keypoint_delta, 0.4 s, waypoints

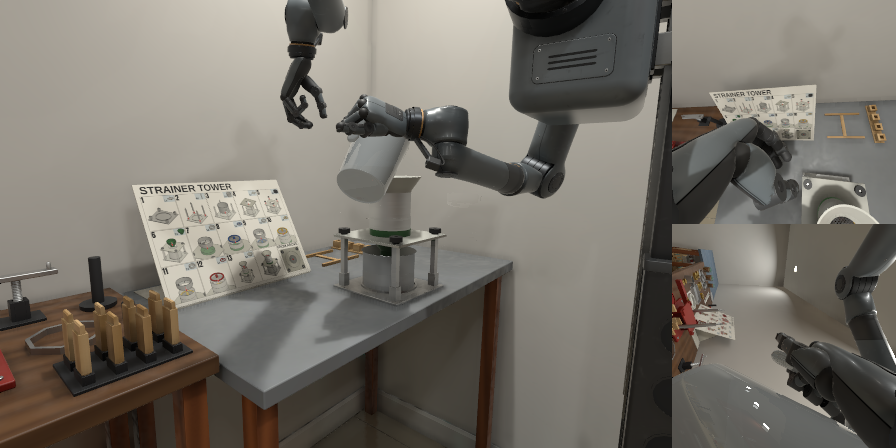R 3 -55 790, -84 37 39, -54 -63 -56, 0, tips 67 96 78, 25 45 63, 6 44 53, -14 42 48. L -52 -112 970, 54 84 10, 83 -51 -21, 26, tips 17 -25 123, 25 -67 125, 6 -68 124, -13 -40 66. Base. Camera 312, 0 15 99, 100 0 0

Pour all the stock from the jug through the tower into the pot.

R500497499502502500502503500t499499501i500501497m500503499r500502499 L501499500503499499495503501t500500500i500499500m500500500r500500500 B500500500
